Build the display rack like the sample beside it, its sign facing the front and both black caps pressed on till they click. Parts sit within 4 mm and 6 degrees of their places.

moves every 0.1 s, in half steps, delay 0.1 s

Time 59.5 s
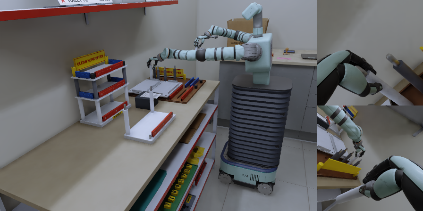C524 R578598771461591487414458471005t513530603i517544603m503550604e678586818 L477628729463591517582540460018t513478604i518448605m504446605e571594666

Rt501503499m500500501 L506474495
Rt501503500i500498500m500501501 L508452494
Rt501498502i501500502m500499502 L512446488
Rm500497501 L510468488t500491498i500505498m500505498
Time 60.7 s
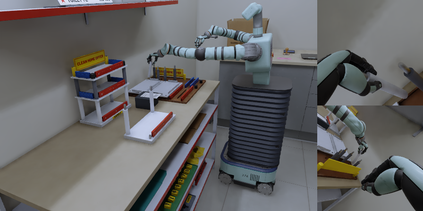C524 R578598771460591487414458471000t512535604i518541605m503541605e678586818 L478620727463591517582541460014t514475604i518449605m503447605e569591661

hold
Rt501504499
Ri500498499
hold
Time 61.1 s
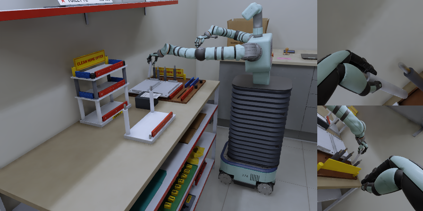C524 R578598771461591487414458471000t512535604i518541605m503542605e678586818 L478620727463591517582541460014t514475604i518449605m503447606e569591661

Rm500499500
Rt501503499i500499500
Ri500501500
hold
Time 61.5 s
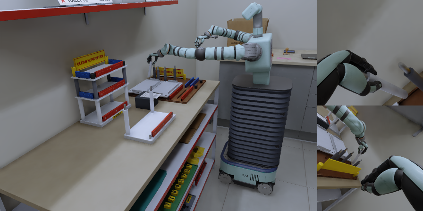C524 R578598771461591487414458471000t512534605i518541605m503541605e678586818 L478620727463591517582541460014t514475604i518449605m503447606e569591661

hold
hold
hold
hold
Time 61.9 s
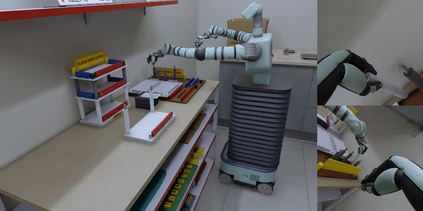C524 R578598771461591487414458471000t512534605i518541605m503541605e678586818 L478620727463591517582541460014t514475604i518449605m503447606e569591661

hold
hold
hold
hold
hold
hold
hold
hold
hold
Rt500503499
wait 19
Rt501504499
hold
hold
hold
Rt501503499
hold
hold
hold
Lt499489496i499505498m501507497
Ri500499499
hold
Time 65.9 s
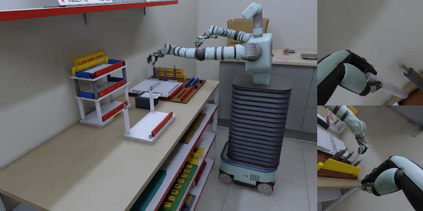C524 R578598771461591487414458471000t512534604i518541605m503541605e678586818 L478620727463591517582541460014t514475604i518449604m503447605e569591661

hold
hold
Ri500501500
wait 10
Rt500503498
hold
hold
L515484480499500498500
